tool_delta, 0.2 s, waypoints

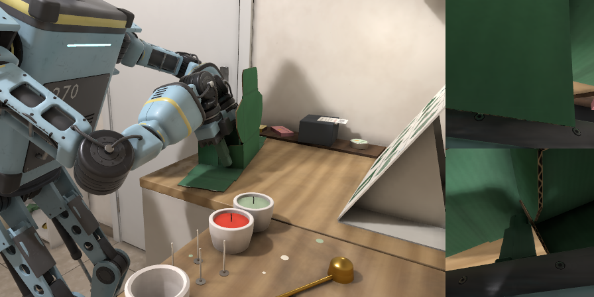R 15 304 857, 36 93 8, 34 -21 92, 0. L 96 312 1051, 59 79 -20, 32 0 95, 3. Base. Camera 1185, 0 30 95, 100 -1 0

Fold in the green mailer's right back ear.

R505527506520501493500 L510500511501502501497 B500500500
